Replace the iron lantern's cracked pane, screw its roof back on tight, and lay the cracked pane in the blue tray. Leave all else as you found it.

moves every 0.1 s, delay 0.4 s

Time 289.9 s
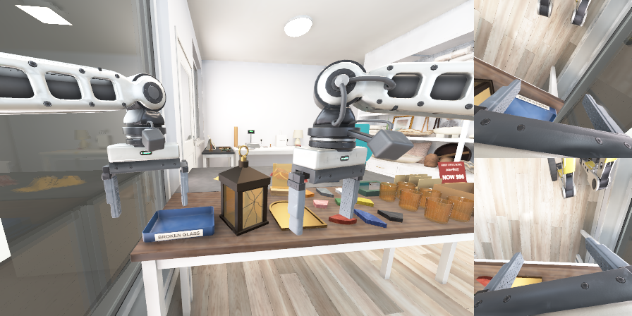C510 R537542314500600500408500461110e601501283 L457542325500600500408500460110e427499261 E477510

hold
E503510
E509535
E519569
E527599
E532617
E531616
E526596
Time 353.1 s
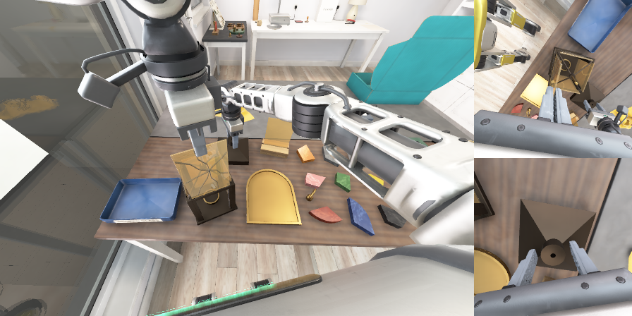C550 R495621369501600500463500593058e538547315 L483558299500600500460500592003e415493277 E489550

hold
L494492495500496498500
L485485489500492495500
L472484481500487492500
L460488477499484491500e449507461
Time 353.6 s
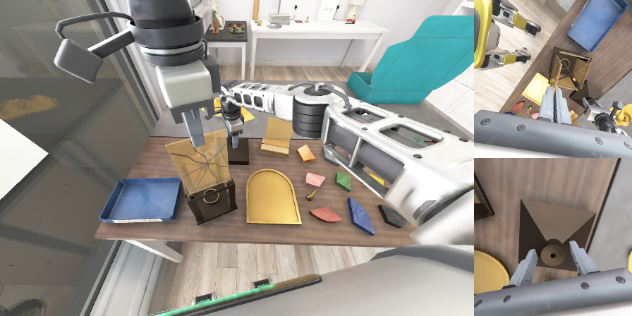C550 R495621369501600500463500593058e538547315 L483551298500600500460500592003e415492276 E489550

L451494478498482489500e443517452
L447499483497480488500e444528447
R500500500 L445506491495478487500e451537446
L445512500494478487500e461541447
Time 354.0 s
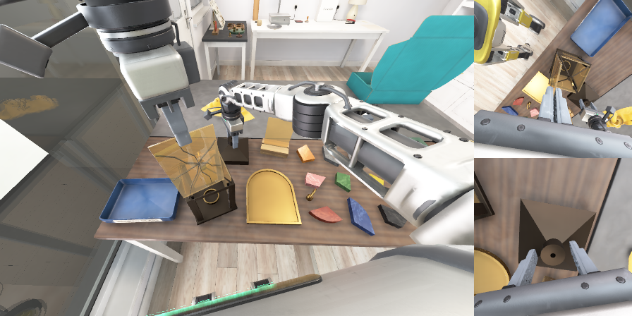C550 R495621369501600500463500593058e538547315 L477547294507600500450503587003e405492269 E489550

L447518509493478487500
L450523515492478487500
L455529521491479488500
L460533525491481488500
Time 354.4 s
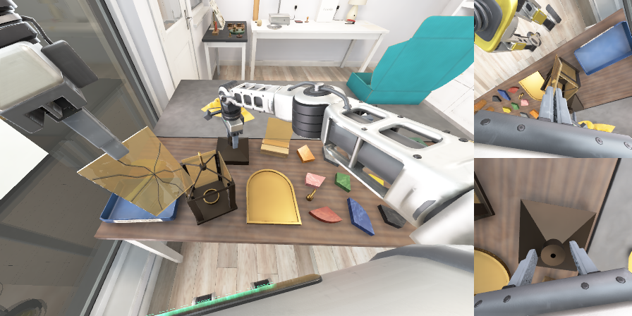C550 R495621369501600500463500593058e538547315 L455546287524597501429517568003e382503247 E489550

L467538528491483489500
L472542529492484489500
L478547527492485490500e501509512
L483550523492487492500e502508516
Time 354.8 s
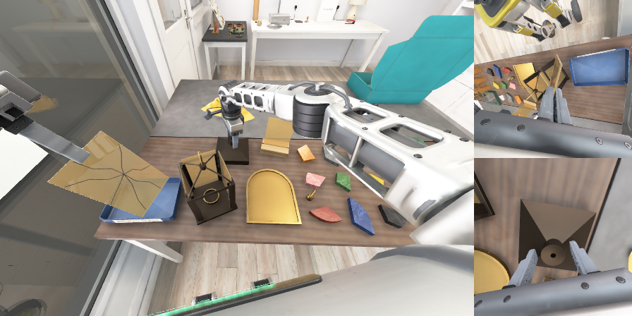C550 R495621369501600500463500593058e539547315 L434556292543590501417539540003e373518231 E489550

L490549517493490493500e503510519
L495544512495492494500
L498534507497495496500
L500523503498497498500
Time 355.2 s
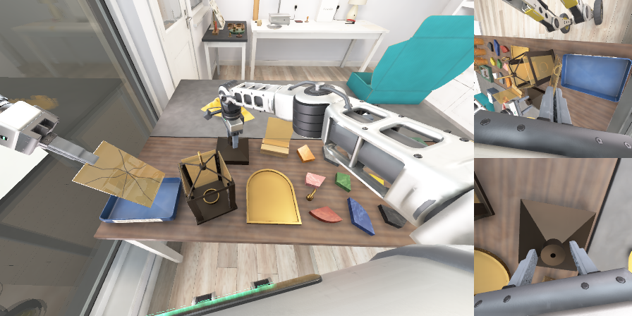C550 R495621369501600500463500593058e538547315 L421574304557582502419557513003e373524233 E489550

L501512501
hold
L500499500500500500500
L500499500
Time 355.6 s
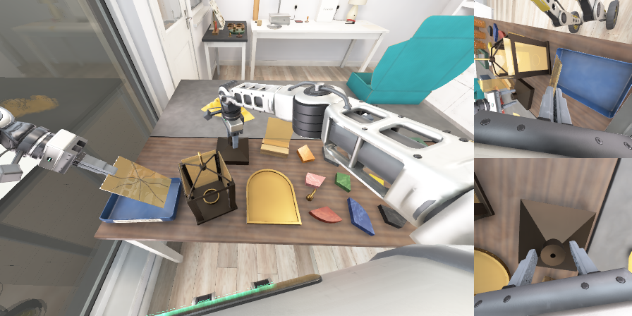C550 R495621369501600500463500593058e538547315 L418593309564577503423564498003e374529239 E489550

R500498500
R500488500
R501475500500500500497
R504463500500503500500
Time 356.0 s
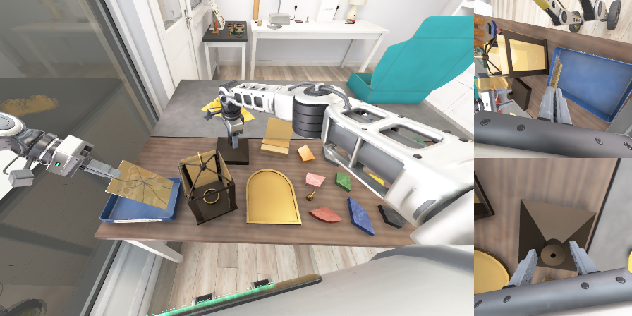C550 R495621369501600500463500593058e538547315 L418596309564577503423564497003e374530240 E489550

R509457500500506500491
R522456501500511500500
R536459502499515500492
R547466503499518501500
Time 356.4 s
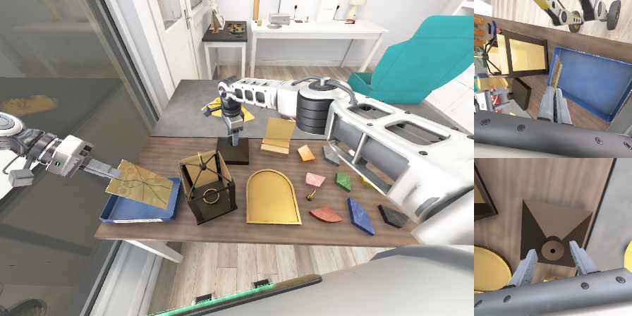C550 R495616369501600500463500593057e541544316 L418596309564577503423564497003e374530240 E489550

R552473503500519501496
R556479503500519500500e546486493
R556484503499519500500e540486491
R552491503499518500500e535494490
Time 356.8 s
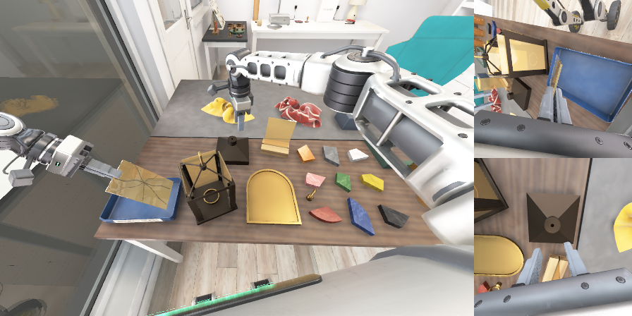C550 R504598370501600500477500597040e554534319 L418596309564577503423564497003e374530240 E489550

R546496503500515500500e529499491
R533502502500511499500e519501493
R521506502500507499500e510501496
R510505501500503500500
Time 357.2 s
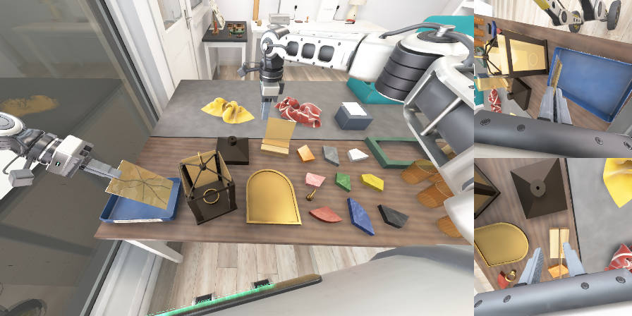C550 R527588371500600500506500600036e573527316 L418596309564577503423564497003e374530240 E489550

hold
hold
hold
hold
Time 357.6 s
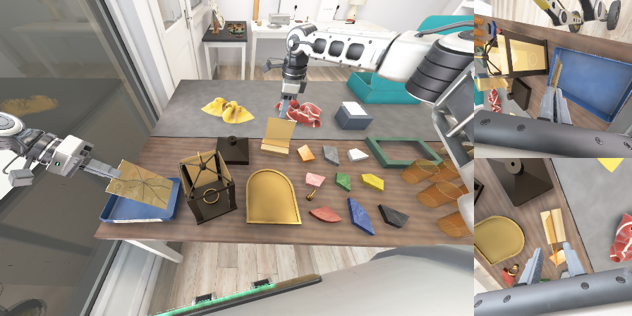C550 R542588373500600500523500597036e583527313 L418596309564577503423564497003e374530240 E489550

R499510500
R498519501500501500500
R499521501
R500515500500500500464
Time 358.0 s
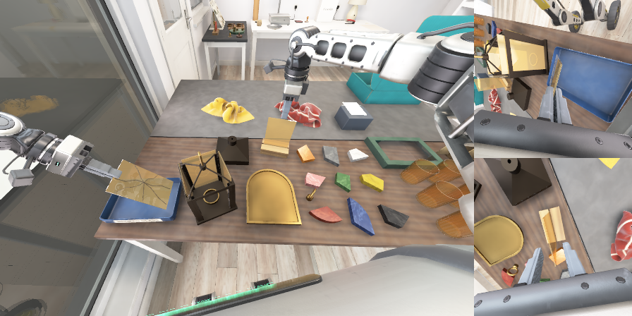C550 R543589373500600500524500597036e583527313 L418596309564577503423564497003e374530240 E489550

hold
hold
hold
R500486500
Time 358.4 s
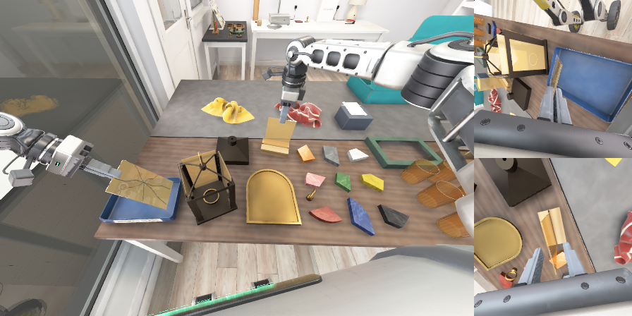C550 R542595373500600500525500597036e582530313 L418596309564577503423564497003e374530240 E489550

R500471500
R498456499500499500500
R496448496500498500500
R488445487500495500500
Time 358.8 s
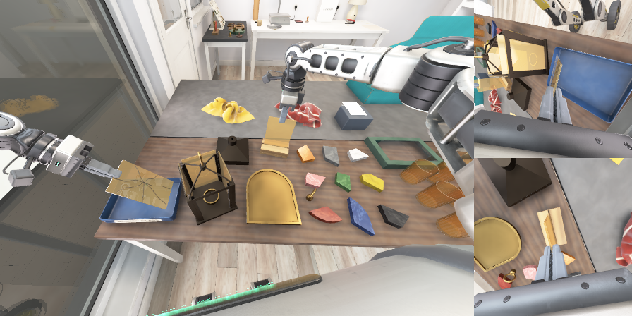C550 R543597373500600500524500597002e582531313 L418596309564577503423564497003e374530240 E489550

R480448476500492500500
R473455467500490500500
R469461461500490500500
R466467457500490500500
